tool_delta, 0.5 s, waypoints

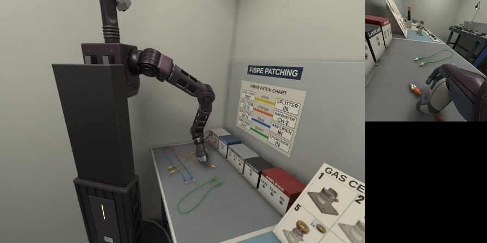R 156 551 836, 46 88 -13, -27 0 -96, 14, tips 15 21 91, 14 58 92, 5 37 62, -8 34 55, -18 33 50. Base. Camera 576, 0 34 94, 100 -1 0

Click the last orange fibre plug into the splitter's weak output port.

R503501534496500506501t500500500i500500500m500500500r500500500l499500499 B500500500
